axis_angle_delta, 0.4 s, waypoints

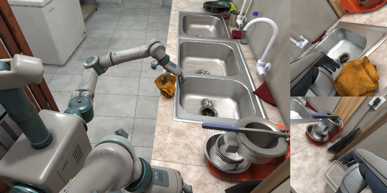R 460 -87 211, -1 -1 -100, 97 24 -1, 93, tips 15 -10 122, 21 103 119, 4 105 123, -13 105 119, -28 102 98. L 432 536 32, 0 -1 -100, -100 2 -1, 75, tips 16 0 121, 21 -90 123, 4 -90 123, -12 -87 121, -29 -89 104. Camera 454 -269 725, -15 69 -71, 98 22 0

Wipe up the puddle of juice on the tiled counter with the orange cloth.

right position: 0.0 0.0 0.0
left position: 0.0 0.0 2.9; rotation: -0.15 -0.86 -0.49 0.1; gripper: 7.3; thumb: -0.1 -0.3 0.1; index: 0.0 -0.1 -0.1; middle: 0.0 0.0 0.0; ring: 0.0 -0.4 -0.1; little: 0.1 -0.2 -0.1
